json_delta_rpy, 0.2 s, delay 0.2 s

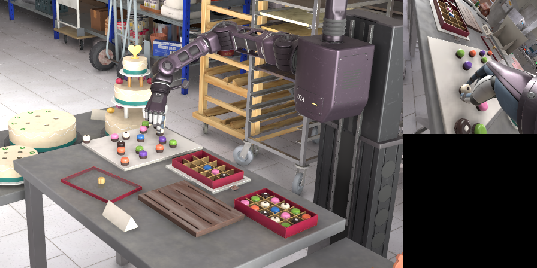R 405 -386 31, 0 0 -100, 67 74 0, 12, tips 13 21 104, 13 55 106, 5 36 62, -9 34 55, -18 33 50. Base. Camera 1372 1408 828, -49 -79 -37, -85 52 3

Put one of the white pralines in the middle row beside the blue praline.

{"arm": {"position": {"x": 0.7, "y": -0.2, "z": 3.6}, "grip": 0.10}}
